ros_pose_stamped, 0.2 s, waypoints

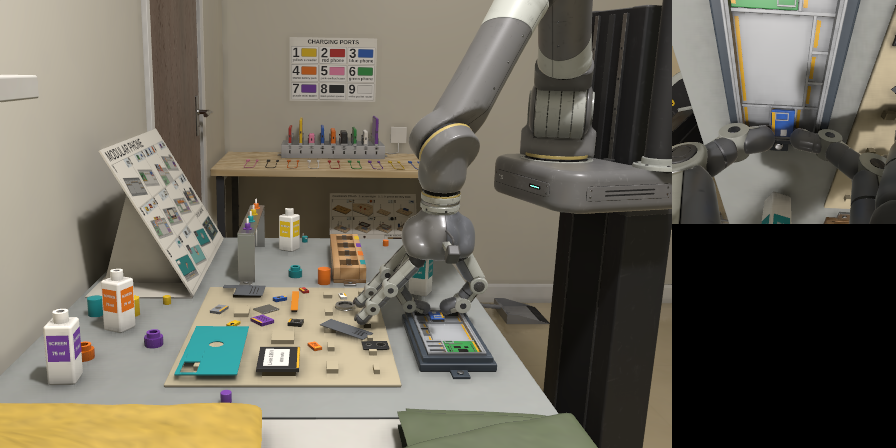R 456 272 25, -4 -11 -99, 96 -26 -1, 14, tips 0 -22 158, 30 119 162, 0 16 160, -30 117 163. Camera 914 1213 407, -29 -93 -23, -96 29 2
pose: {position: {x: 0.4557, y: 0.2720, z: 0.0248}, orientation: {x: 0.793, y: 0.606, z: -0.050, w: 0.030}}
gripper: {position: 0.0145}
thumb: {thumb_x: 0.0000, thumb_y: -0.0215, thumb_z: 0.1581}
index: {index_x: 0.0303, index_y: 0.1186, index_z: 0.1624}
middle: {middle_x: 0.0000, middle_y: 0.0162, middle_z: 0.1602}
ring: {ring_x: -0.0303, ring_y: 0.1173, ring_z: 0.1635}

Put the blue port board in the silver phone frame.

gripper: {position: 0.0195}
thumb: {thumb_x: 0.0000, thumb_y: -0.0245, thumb_z: 0.1581}
index: {index_x: 0.0303, index_y: 0.1189, index_z: 0.1629}
middle: {middle_x: 0.0000, middle_y: 0.0192, middle_z: 0.1602}
ring: {ring_x: -0.0303, ring_y: 0.1169, ring_z: 0.1645}
